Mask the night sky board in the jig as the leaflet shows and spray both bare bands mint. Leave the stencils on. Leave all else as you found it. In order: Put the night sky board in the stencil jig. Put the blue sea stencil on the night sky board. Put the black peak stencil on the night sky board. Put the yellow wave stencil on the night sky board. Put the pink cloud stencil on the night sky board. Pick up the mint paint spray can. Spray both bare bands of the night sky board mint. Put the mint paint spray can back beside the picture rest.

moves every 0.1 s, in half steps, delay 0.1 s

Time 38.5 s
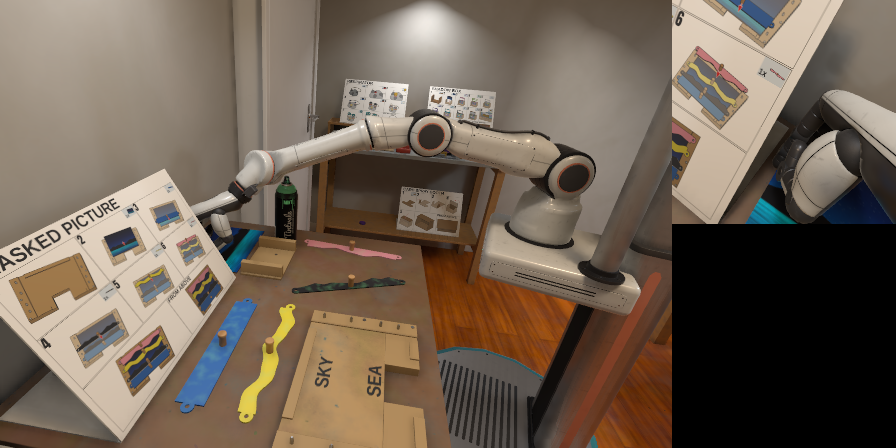C525 R423627446495596471401492493000t530563614i524568677m509562606r486557594l468555585e559539471

R512502536514506495500
R510502534514506495500i499502501
R510502534513508496500i499502500
R510502534513508496500i500500499
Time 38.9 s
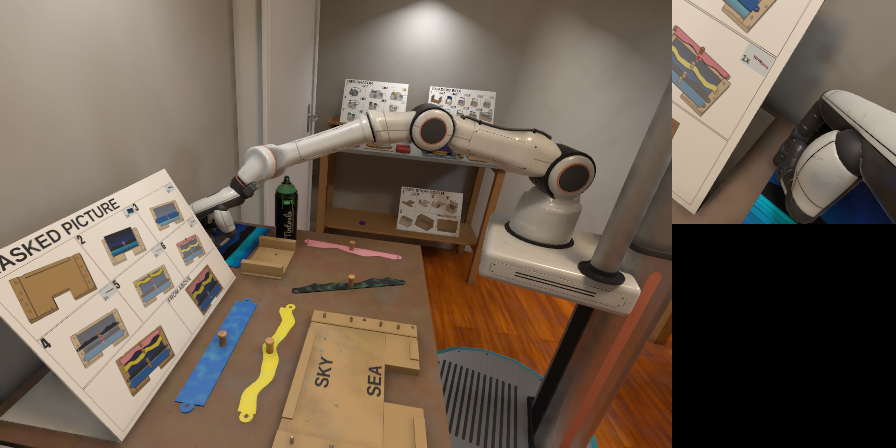C525 R425627454496598480400496497000t530563614i524572678m509562606r486557594l468555585e559536471

R510500534513506496500i500498499
R509498533514506498500i500502500
R509496533514508498500
R508496531513508499500i499504501
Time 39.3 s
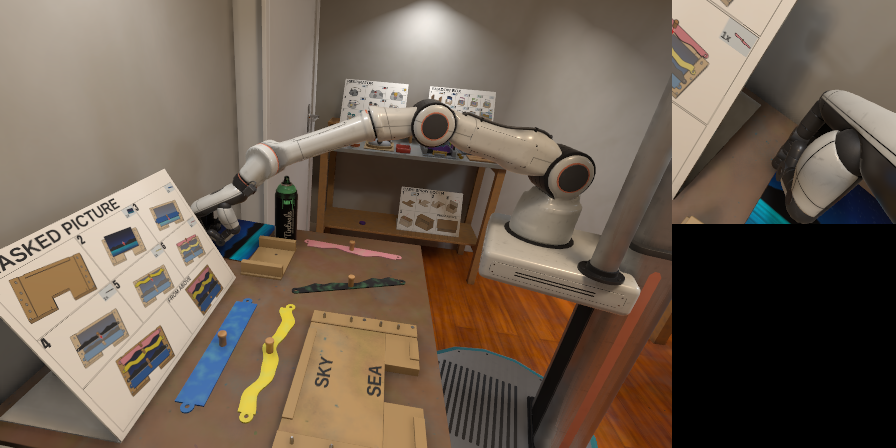C525 R426628461498599489400498502000t530562614i525566676m509562606r486557594l468555585e560533471

R508494531514508500500
R509494530514506500500i499505501
R508494529513506499500
R508496529511508500500i499503501
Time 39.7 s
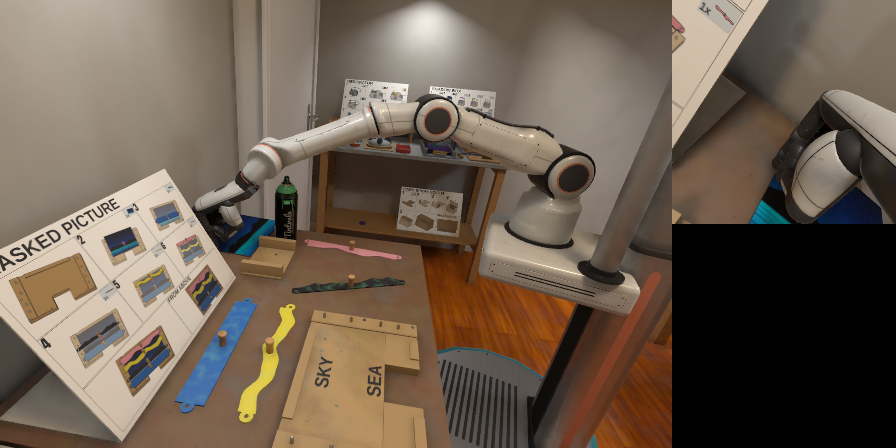C525 R427627469498600499400498508000t530562614i525566676m509562606r486557594l468555585e561530471

R508500529511508500500
R508502529513506499500
R508502529511504500500i500502501
R507504519507504499500
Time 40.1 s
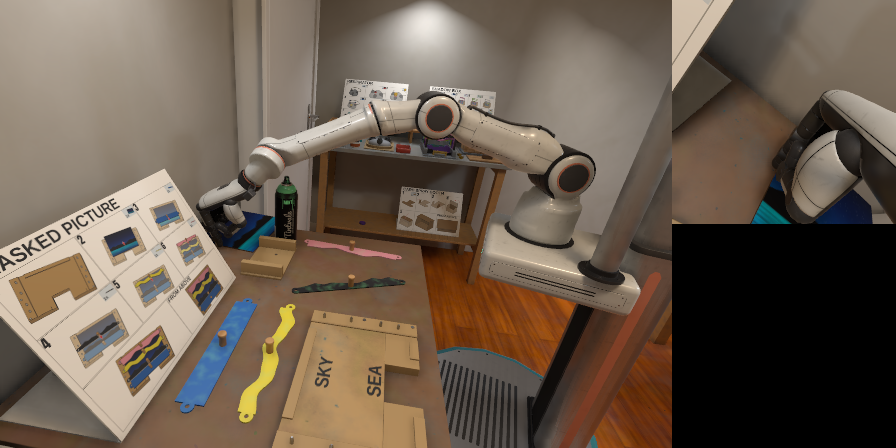C525 R428627475498600507401497513000t530562614i525566676m509562606r486557594l468555585e561529470

hold
R504504502501500499500i499503501
Ri499502501
R506502500i499503501
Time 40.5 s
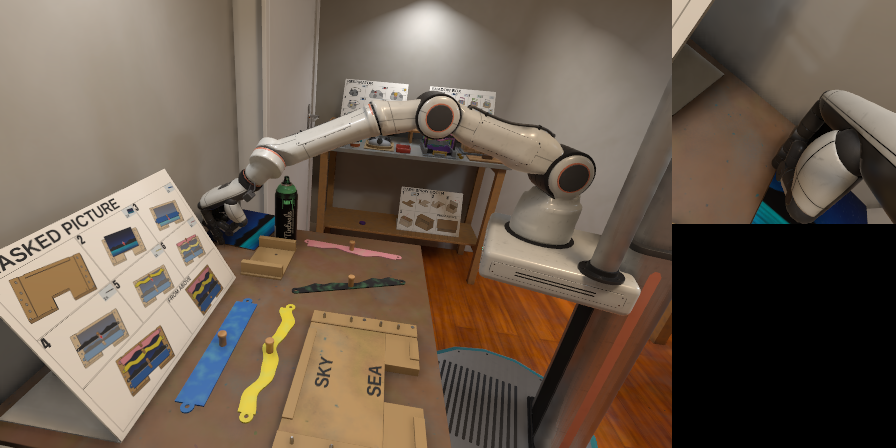C525 R429627478498599510401497515000t530563614i525566676m509562606r486557594l468555585e561529470

R506486497i499503501
R507466493
R516442491
R527432488i500499500
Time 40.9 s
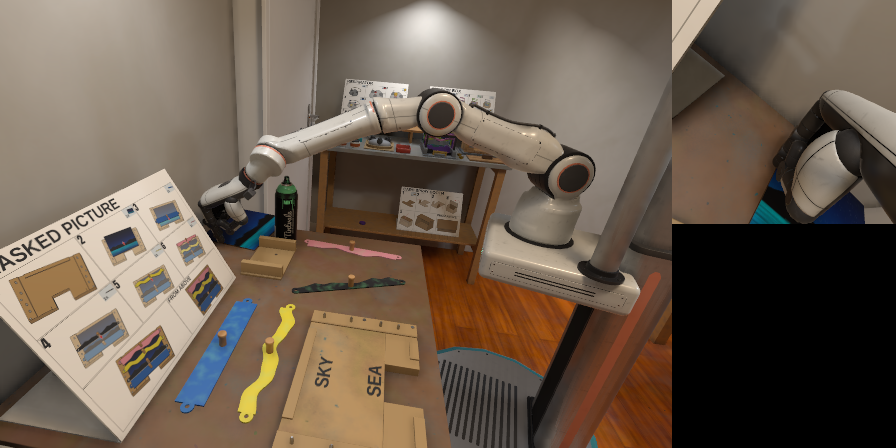C525 R429624477498599510401497515000t530563614i524569677m509562606r486557594l468555585e562526470

R534432490
R537438490
R533448491
R526462492
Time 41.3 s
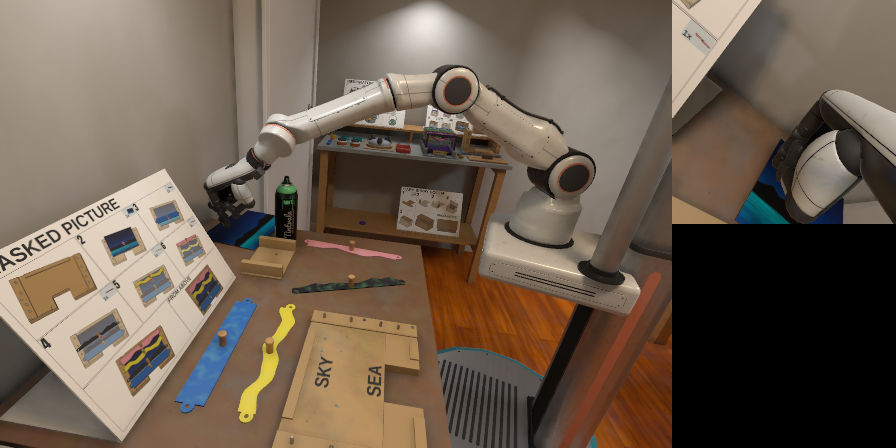C525 R435610475497599511401496515000t530563614i524568677m509562606r486557594l468555585e569512469

R516480496
hold
hold
R501498501500500500500
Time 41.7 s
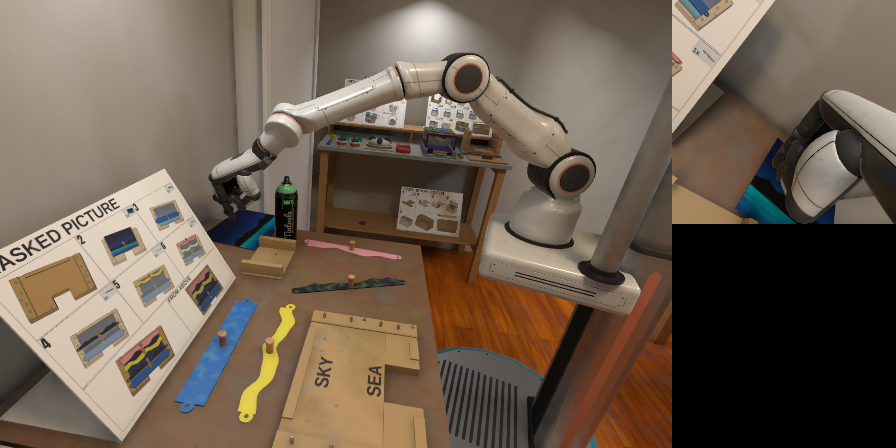C525 R439606474498599510401497514000t530563614i524568677m509562606r486557594l468555585e572508468

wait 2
R503496500
Rt500500511i499512503m500500505
Rt497489541i500530506m499507531
Rt494455560i501555504m498539561l501500500
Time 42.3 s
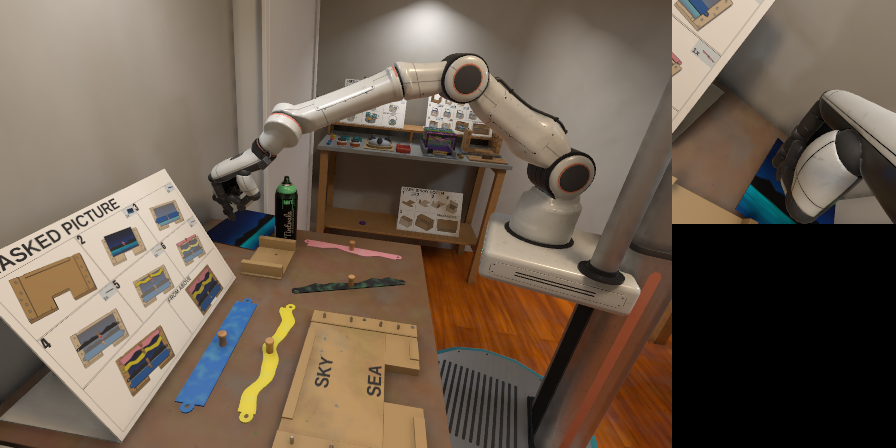C525 R438605474498599511401497515000t530563616i524571678m509562607r486557594l468555585e572508468

Rt493430547i509563498m498575562
Rt495439520i507542496m498570537l501500500
Rt498466502i508525495m503542511
Rt499486498m503520500
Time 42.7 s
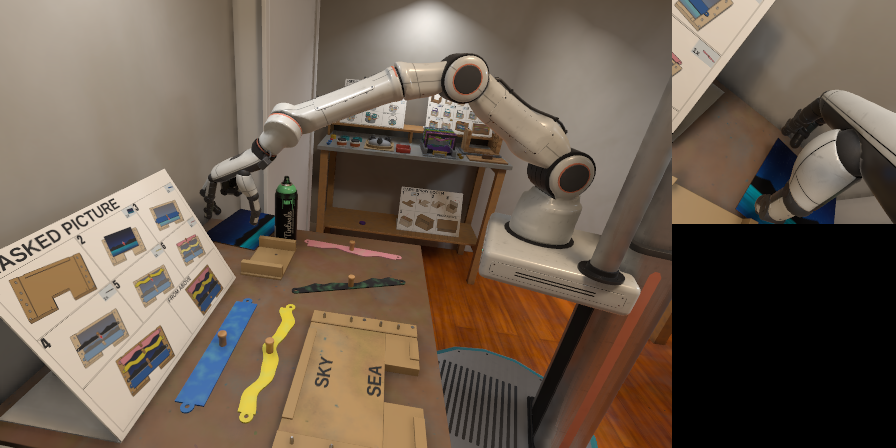C525 R438606474498599511401497514114t522499678i530639680m506629678r486557594l469555585e571508468

Rt499493499
hold
R503494500t500504501i500495501m500498499
R503480500t500511502i500489501m500491500
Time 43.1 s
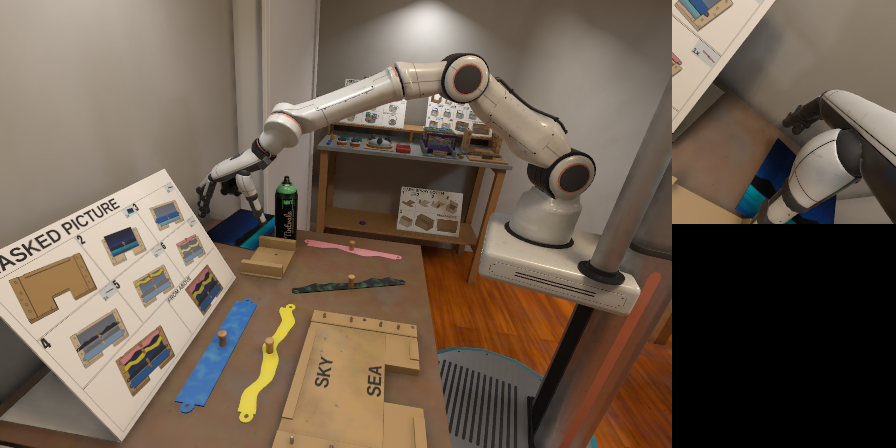C525 R438605474498599511401497514136t521484675i534648677m509649678r486557594l469555585e572508468

R503460500t500515502i500487501m500489500
R503438503i500489500m500488500
R504428502t500506500i500490500m500488500
R504422502i500490500m500488500
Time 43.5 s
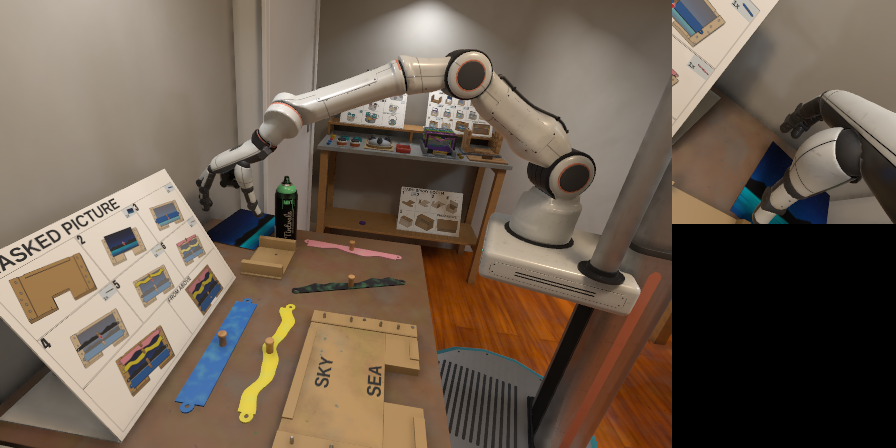C525 R438598474498599511401497514115t521499679i534634678m509637678r486557594l469555585e573505468

R503426500t500501498i500490500m500488500
R501442501t500508500i500490500m500488500
R503458500t500511500i500490500m500488500
R504480502t500510500i500489500m500488500
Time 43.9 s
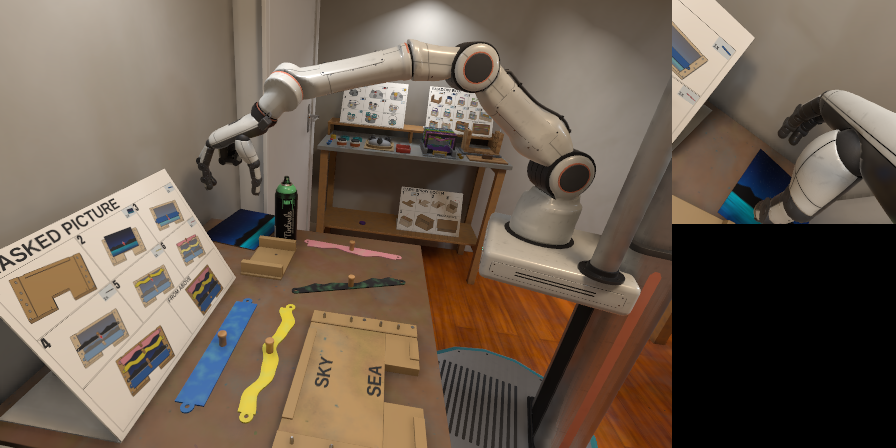C525 R438583474498599510401496514097t521503677i534621678m509621678r486557594l469555585e576502468

Rt500509500i500489500m500488500
Rt500510500i500488500m500488500
Rt500510500i500487500m500488500
R503496500t500510500i500486500m500488500
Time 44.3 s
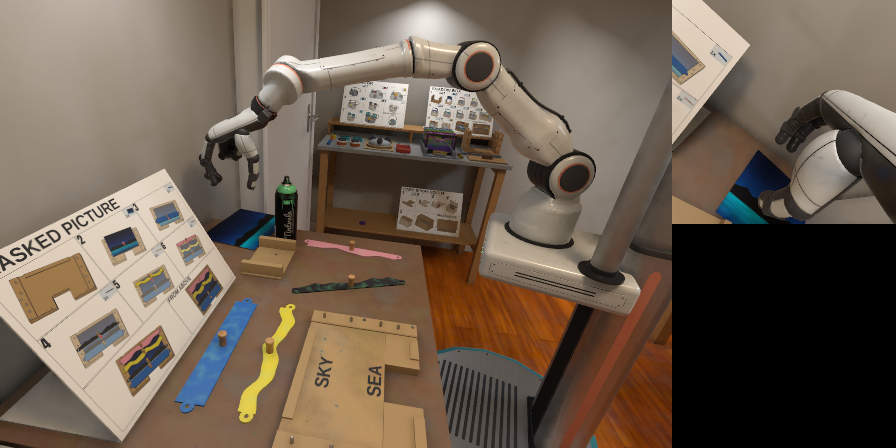C525 R438581474498599510401497514069t521516677i534606679m509605678r486557594l469555585e576501468

Rt500511500i500487500m500488500
R503496503t500512500i500493500m500494500
R501498507500500503500t500512500i500496500m500496500
R501498513t500513500
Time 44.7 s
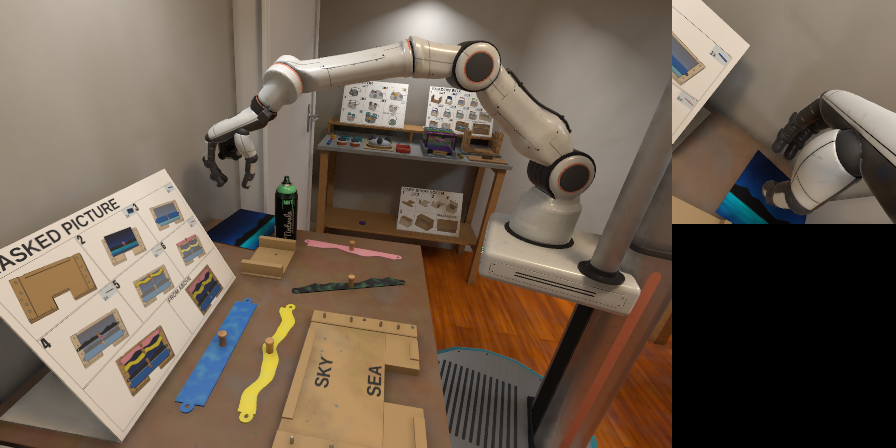C525 R438580474498599510401497514040t521530677i534590679m509591678r486557594l469555585e576501468

R501498518501500504500t500503499i500498499m500497499r500500499
R499498525501500507500t501509497i499495498m500494498r500500497l501501497
R502498531501500510500t500504500i500500499m500499500r499500500l501501500
R502498537500500511500t500507499i500498499m500498499r500500499l501500499
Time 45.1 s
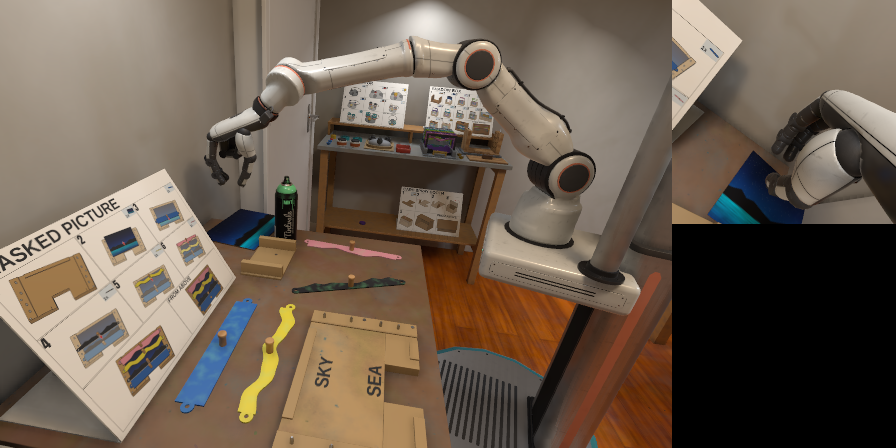C525 R438581478495599511401493514026t522540676i534587678m509588677r486557593l469555584e577500470

R502498540501500513500t500511498i499496499m500497499r500501496l500501497
R503498544502500514500t499499501i500502501m500502501r500500501l500500501
R506496547501498516500
R510496551500498517500r500500503l500500502
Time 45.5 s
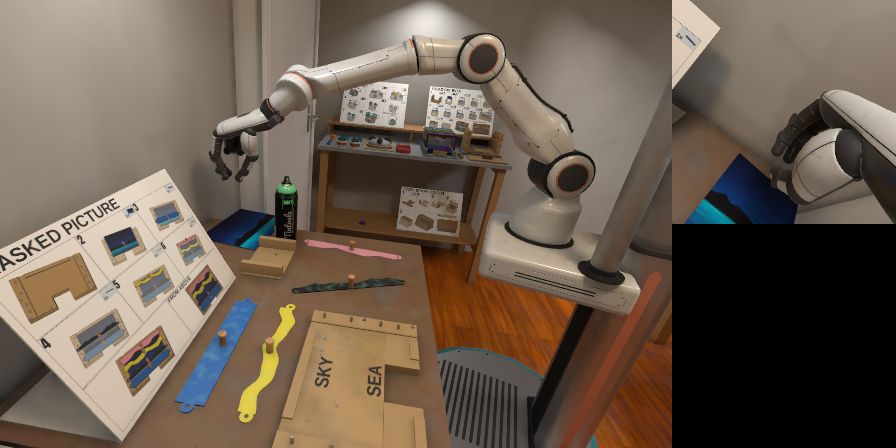C525 R437581486486598512402484514014t522550675i533585677m509585677r486558591l470556582e580497473

R513496554501500518500t500498500r500500501l501500501
R516494551501500518500
R520492550501498518500
R526492550499498520500
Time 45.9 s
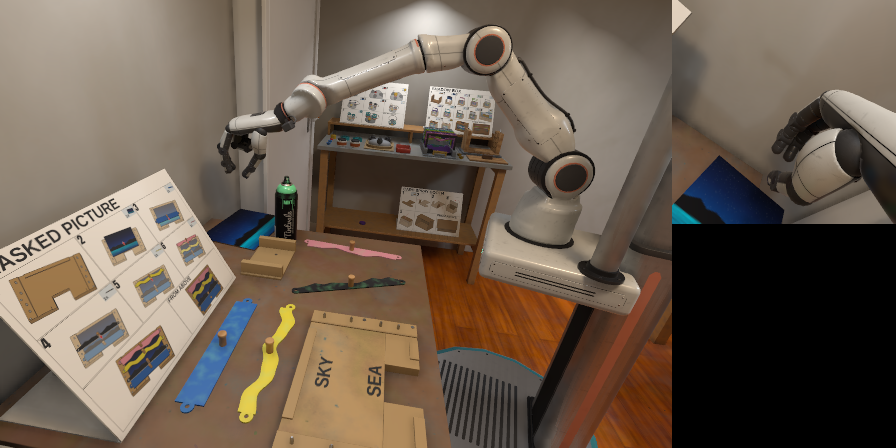C525 R438580497473595512405471513024t521544677i533589678m509589678r486557594l470556585e585492477

R531492550499500520500
R536490546499498520500
R539488541499498520500
R544488538499498520500
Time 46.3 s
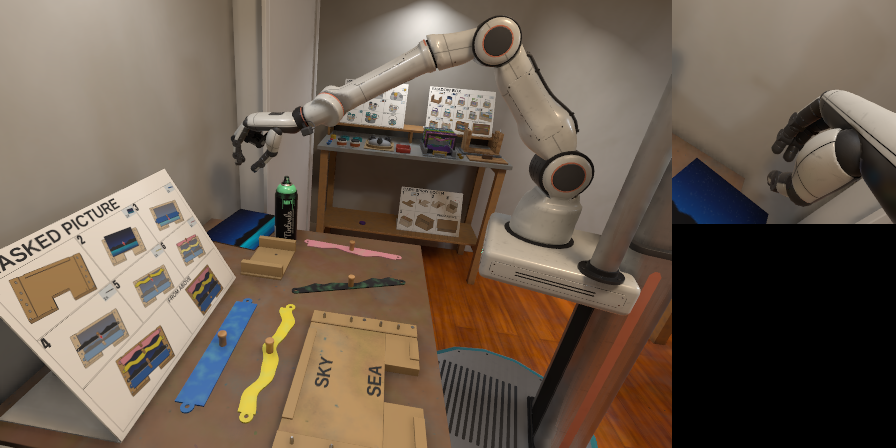C525 R443578508458590512411457511024t521544676i533589678m509589678r486557594l470556585e591487481

R547486532499498520500
R552486528499496520500
R554486526499496520500
R555486523498496518500
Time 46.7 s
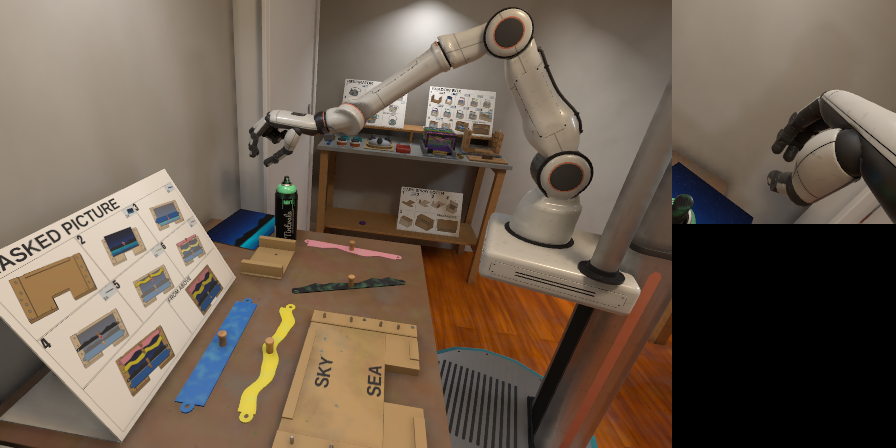C525 R452574515444582511419443510024t521544676i533589678m509589678r486557594l470556585e599483484

R555486517500496517500
R556486513500496514500
R556484510500496514500
R552486506500496514500
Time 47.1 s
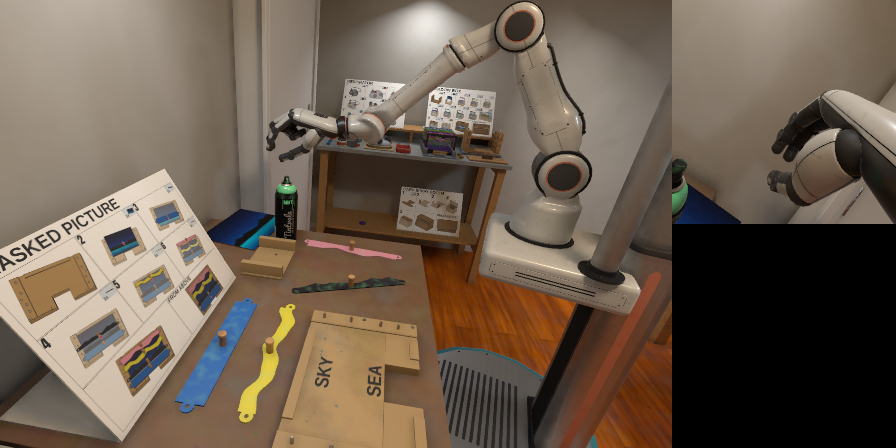C525 R464571519433573509427432508024t521544676i533589678m509589678r486557594l470556585e605479486

R549488503498496513500
R545488501500498511500
R542490498501498510500
R538490497500496508500
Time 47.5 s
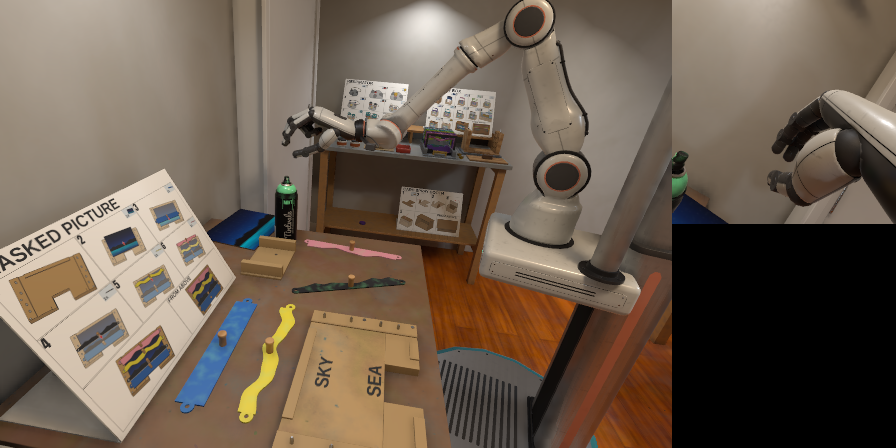C525 R474567520425565508435424506024t521544676i533589678m509589678r486557594l470556585e610477486

R531490498498496507500
R524494499498498504500
R518496499500498503500
R511496497
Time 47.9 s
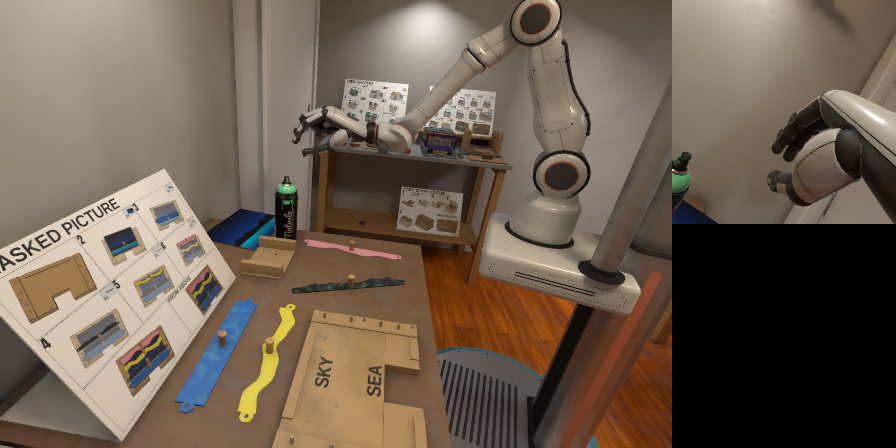C525 R481565520421561507439421505024t521544676i533589678m509589678r486557594l470556585e614475486

hold
R503498500500500500500
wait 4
R501498499
R500500497
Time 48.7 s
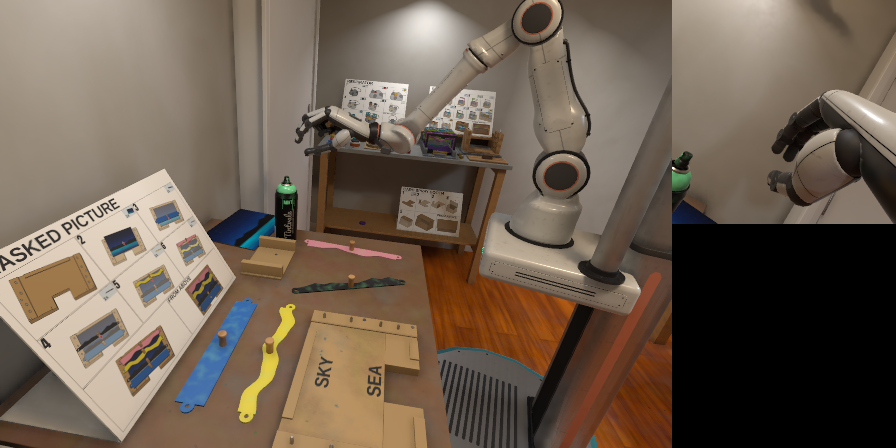C525 R482565520420560506440420505024t521544676i533589678m509589678r486557594l470556585e614475486

hold
hold
hold
R503524500
R503554500
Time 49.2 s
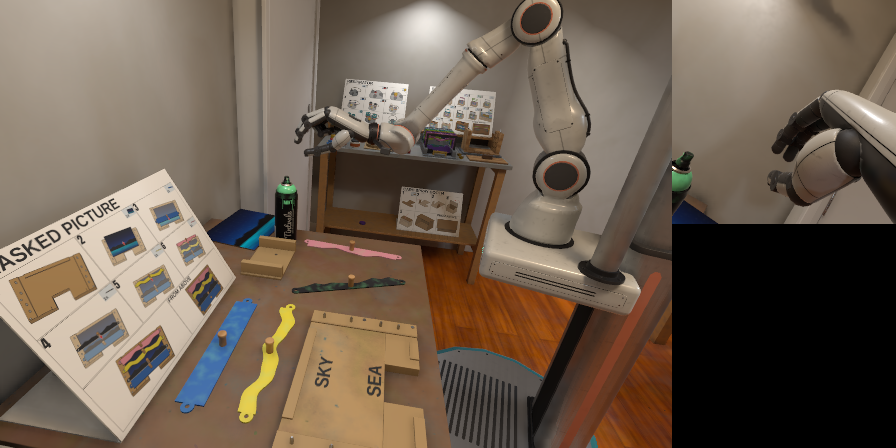C525 R482565519421560506440420505024t521544676i533589678m509589678r486557594l470556585e614475486

R503584500
R501600501
R501608501
R501608501
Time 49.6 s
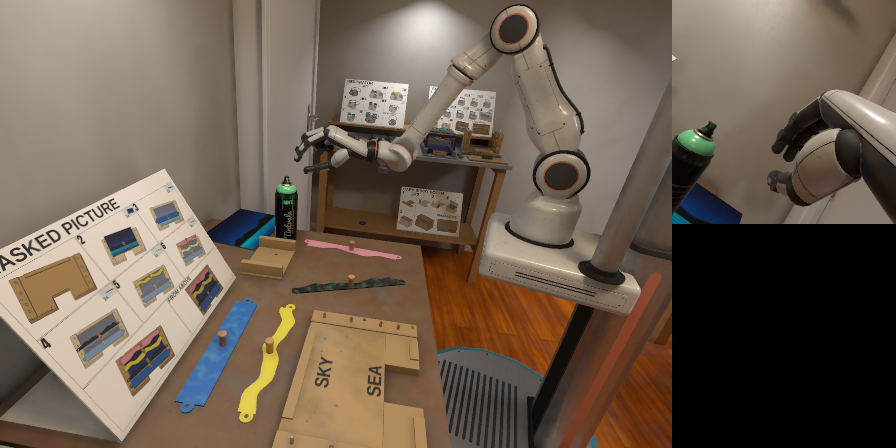C525 R482582519421560506440420505024t521544676i533589678m509589678r486557594l470556585e603482492

R503610500
R500608500
R494600500
R487594501
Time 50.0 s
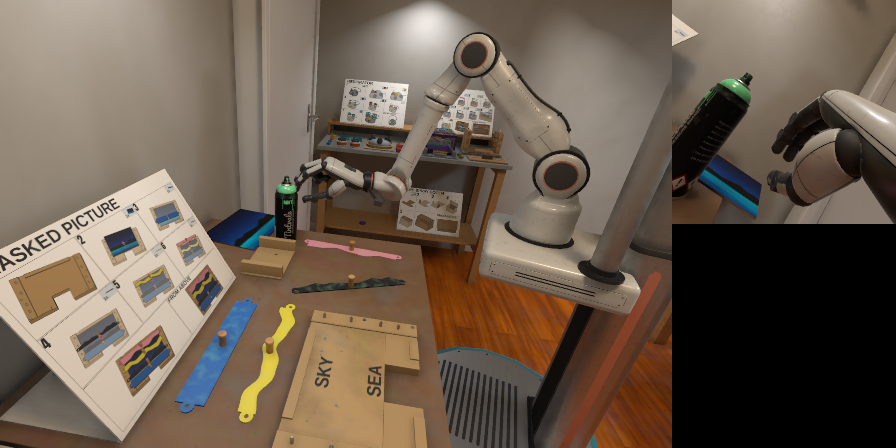C525 R482606519420560506440420505024t521544676i533589678m509589678r486557594l470556585e588497501

R480572502
R479552501
R487524501
hold
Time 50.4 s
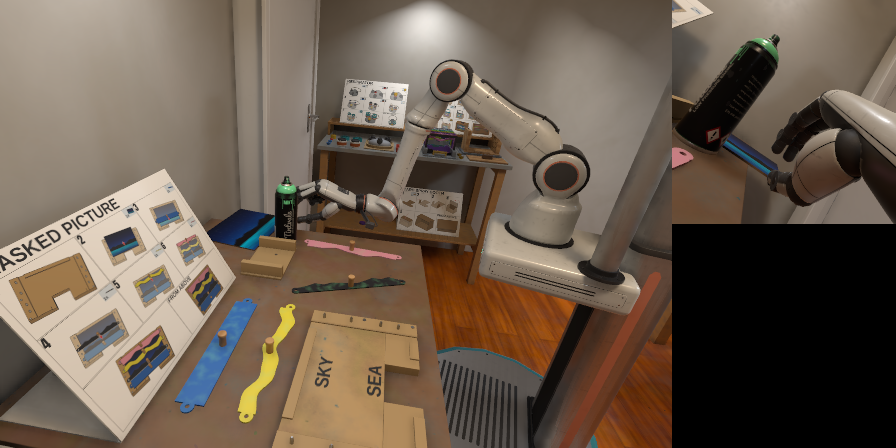C525 R478623520420560506440420505024t521544676i533589678m509589678r486557594l470556585e578512505

hold
hold
R486512502
R469524505
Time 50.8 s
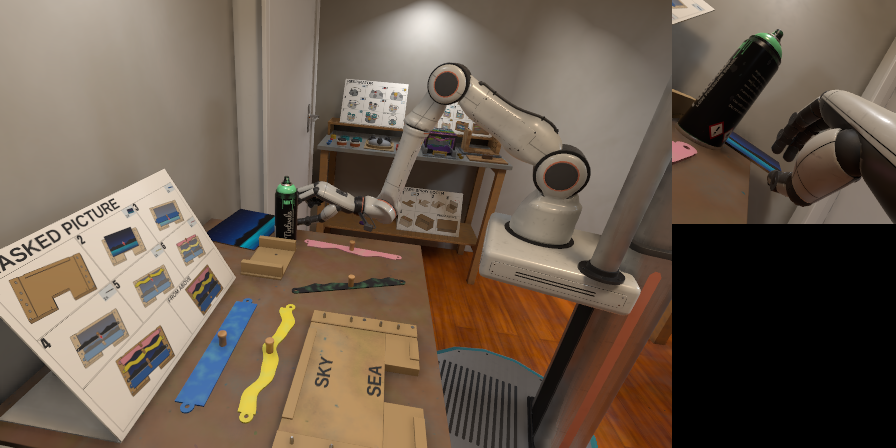C525 R477624520420560506440420505024t521544676i533589678m509589678r486557594l470556585e577513505

R457530505500502500500
R456524506
R460514505
R463504505
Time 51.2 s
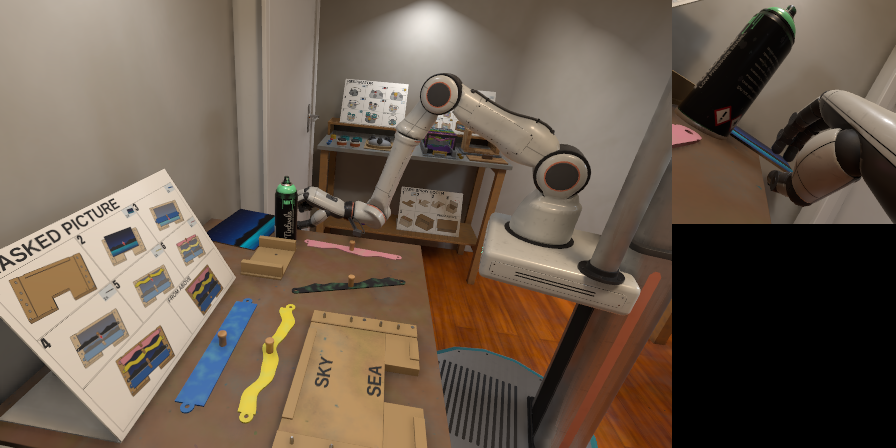C525 R468630521421560507440420505024t521544676i533589678m509589678r486557594l470556585e573520504

R466498502
R472498502
R484498501
hold
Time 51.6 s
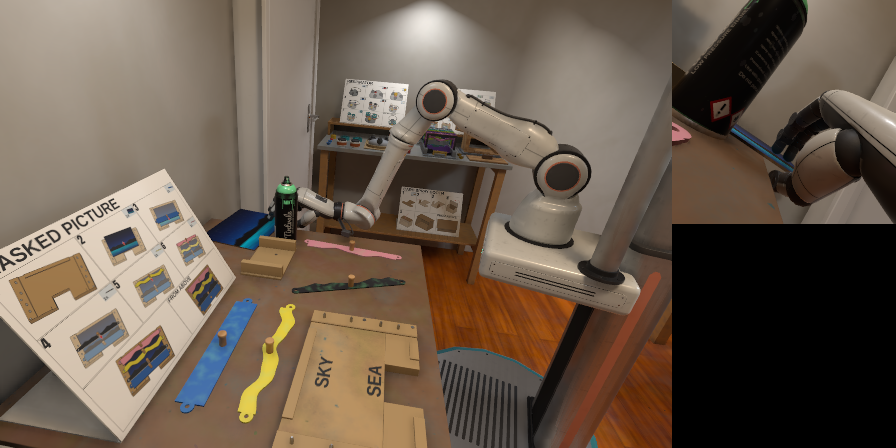C525 R461631522421560507440420505024t521544676i533589678m509589678r486557594l470556585e571524503

hold
hold
Rt500503500i500497500m500497500
Rt500505500i500495500m500494500
Ri500495500
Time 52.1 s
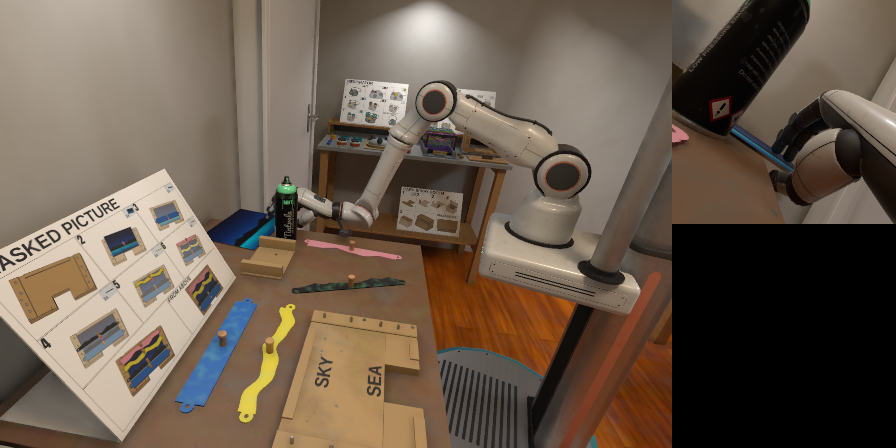C525 R460631522421560507440420505021t521545676i534588678m509587678r486557594l470556585e571524503

Rt500504500i500495500m500494500
Rt500499500i500495500m500499500
Ri500494500m500499499
Rt501504499i500499499m500497498
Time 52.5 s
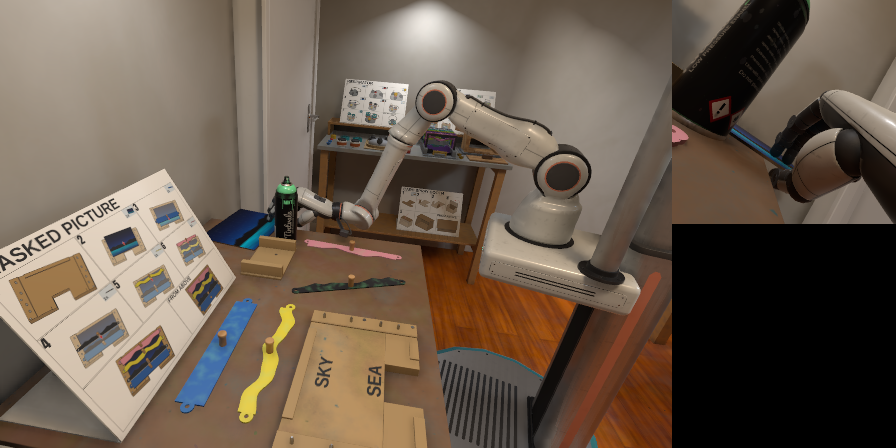C525 R460631522420560507440420505015t521546677i534582679m509583679r486557594l470556585e571524503

Rt501510498i499498498m500495498r500500497l500500498
Rt501514497i499496498m500493498r500500496l501500496
Rt501514496i499495498r500500496
R500498500500500500500t501512497m499491497r500500496l501501496
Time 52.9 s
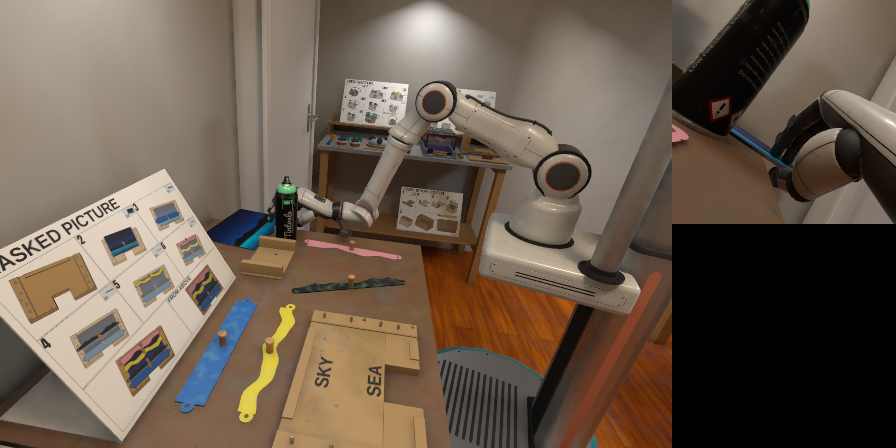C525 R460630522420560507441420505012t522549676i534582678m509583678r486557591l470556582e571524503

Rm499491496r500500496l501501496
Rt500510497r500500496
Rr500501496l500501497
Rr500501496l500501497
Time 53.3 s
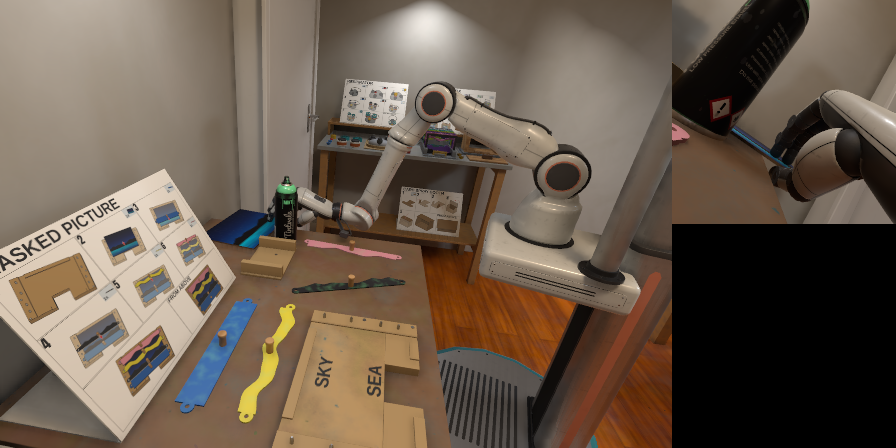C525 R460630522419559507441419505011t521550676i534581677m509583678r486557586l470557578e570525503

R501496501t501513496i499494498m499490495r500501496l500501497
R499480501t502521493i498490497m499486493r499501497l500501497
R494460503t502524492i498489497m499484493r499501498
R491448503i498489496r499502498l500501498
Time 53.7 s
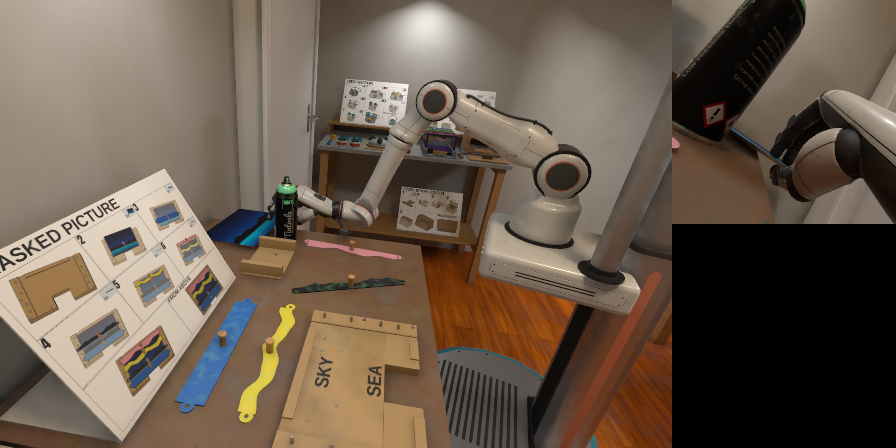C525 R459627522419559507442419505005t521554675i533580677m508581677r486558582l469558574e571524503

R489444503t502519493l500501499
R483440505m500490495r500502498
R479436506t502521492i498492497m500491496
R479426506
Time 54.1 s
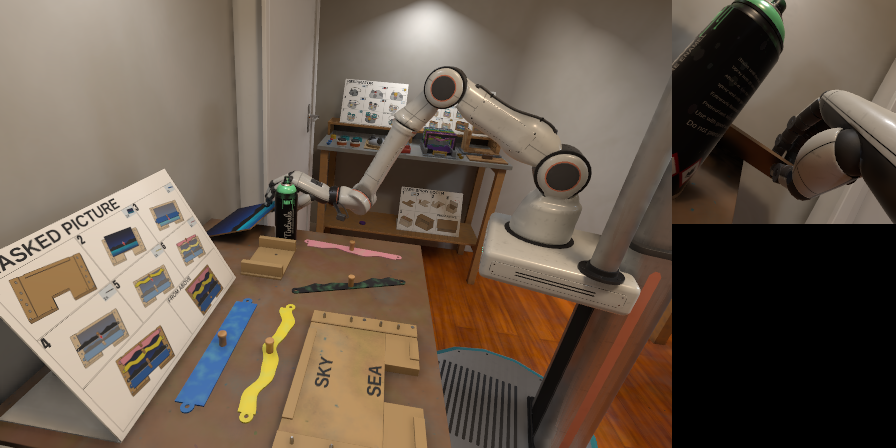C525 R456616523420559507441420505000t522555675i533577676m509575675r486560580l469559572e574515501

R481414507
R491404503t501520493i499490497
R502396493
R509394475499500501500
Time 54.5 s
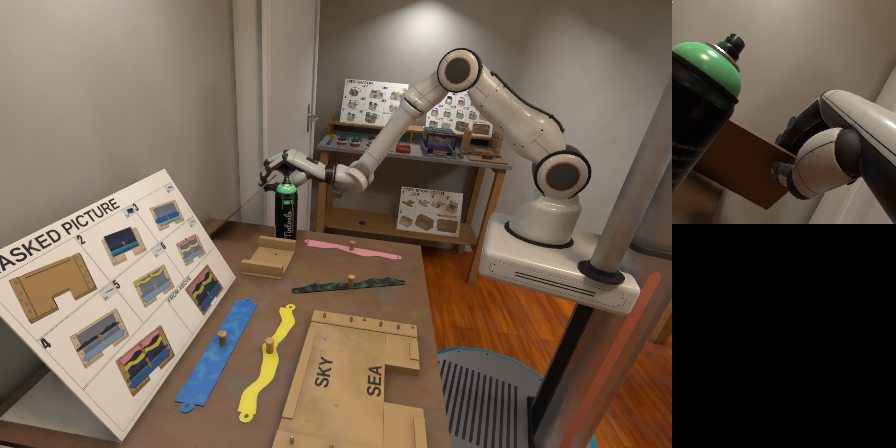C525 R452597524420560507440420505000t522556675i533577677m509576676r486561580l469559572e580504498

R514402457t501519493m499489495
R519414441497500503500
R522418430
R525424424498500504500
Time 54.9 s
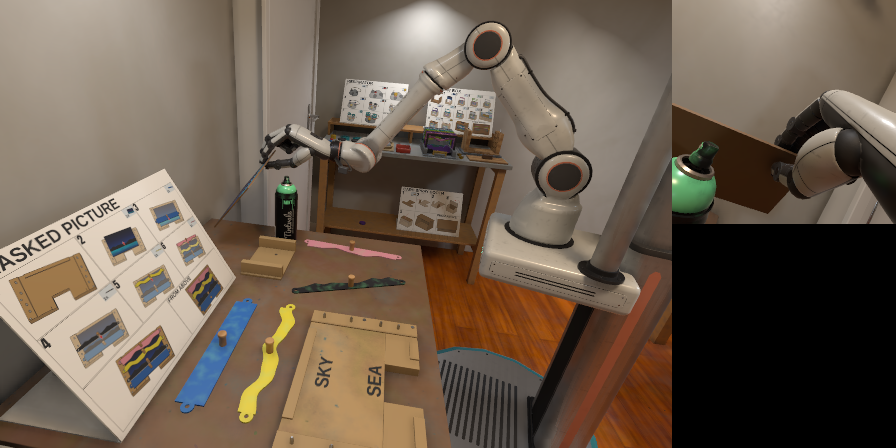C525 R455577513420559506441419506000t521556675i533576677m509577677r486561580l469559572e591490490

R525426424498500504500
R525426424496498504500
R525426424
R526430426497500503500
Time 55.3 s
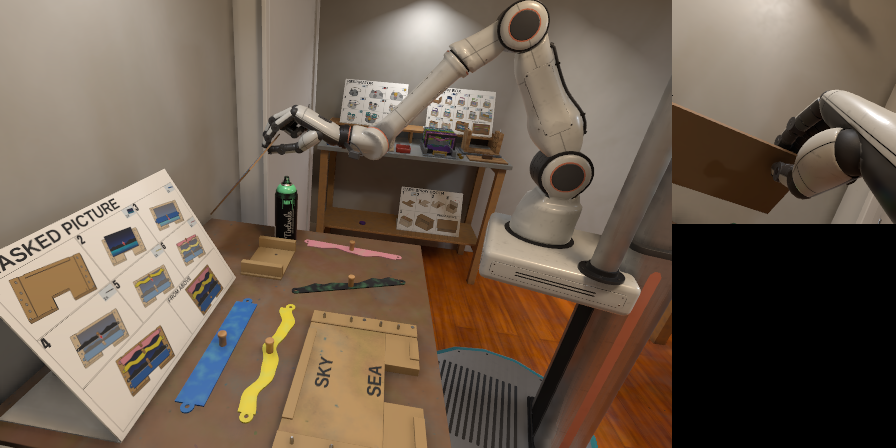C525 R460561497418557505443418508000t521556675i533576677m509577677r486561580l469559572e603480480

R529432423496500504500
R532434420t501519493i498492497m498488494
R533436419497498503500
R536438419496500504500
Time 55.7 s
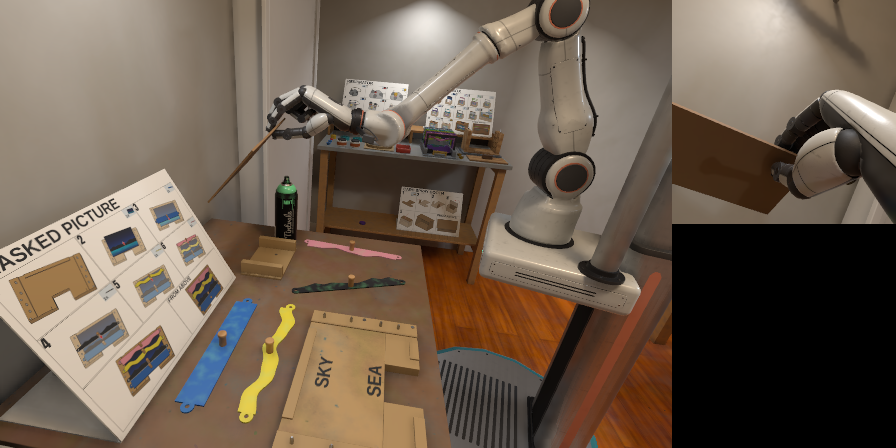C525 R466546479417556505445417509000t521556675i533576677m508577677r486561580l469559572e616473472

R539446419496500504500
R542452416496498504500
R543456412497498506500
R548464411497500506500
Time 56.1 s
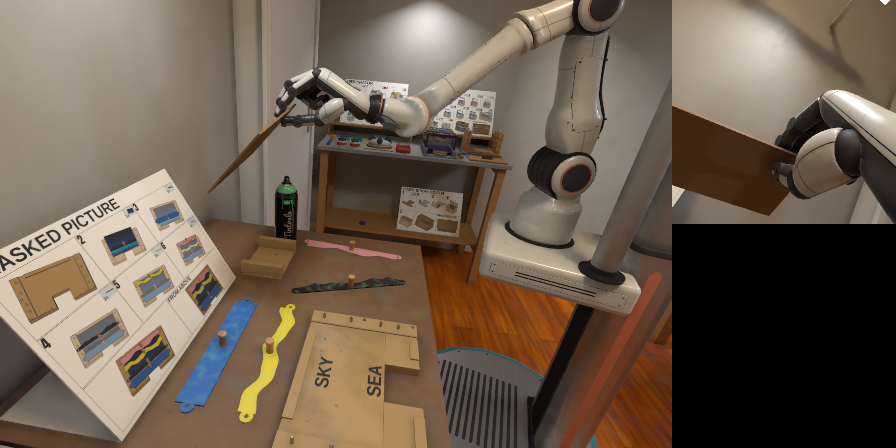C525 R475535461416553503447416511000t521556675i533576677m508577677r486561580l469559572e629469468

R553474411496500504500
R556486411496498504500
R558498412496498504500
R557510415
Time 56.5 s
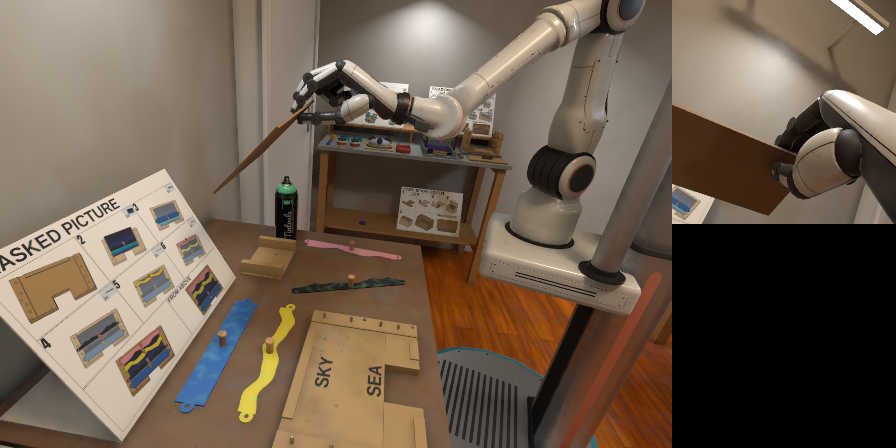C525 R486531441414551502450414513000t521556675i533576677m508577677r486561580l469559572e639468467

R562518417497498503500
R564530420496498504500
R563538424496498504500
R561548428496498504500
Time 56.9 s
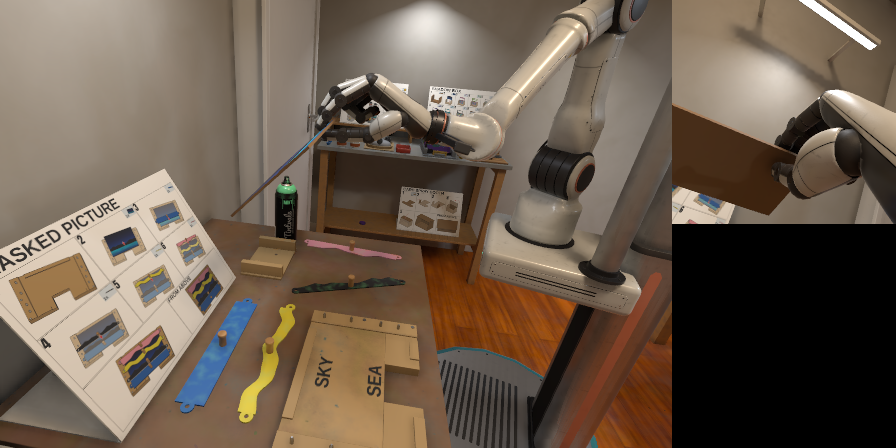C525 R500536422412548501452413516000t521556675i533576677m508577677r486561580l469559572e640468465

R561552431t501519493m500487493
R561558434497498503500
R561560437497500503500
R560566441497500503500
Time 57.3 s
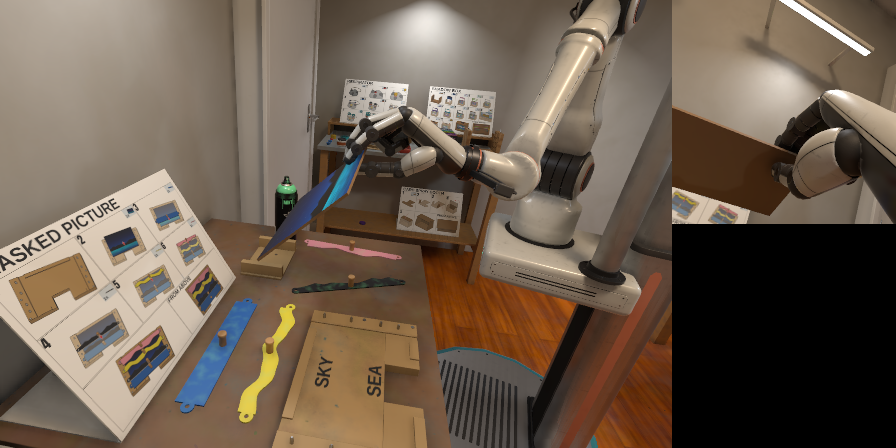C525 R514547408411546500455413517000t521556675i533576677m509577677r486561580l469559572e634469458

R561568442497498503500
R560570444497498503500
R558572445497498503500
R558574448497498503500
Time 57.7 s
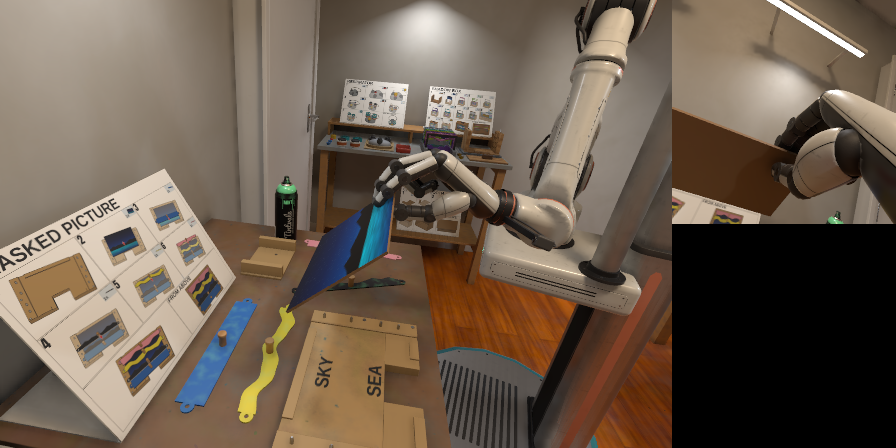C525 R527562395410544499457412519000t520556675i533576677m509577677r486561580l469559572e628474442

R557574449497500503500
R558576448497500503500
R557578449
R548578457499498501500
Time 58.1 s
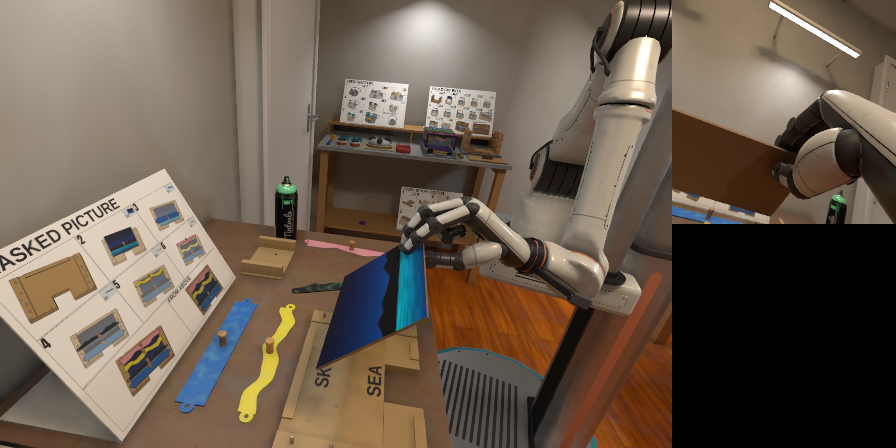C525 R540578384409542499459411521000t520556675i533575677m509577677r486561580l469559572e626484422

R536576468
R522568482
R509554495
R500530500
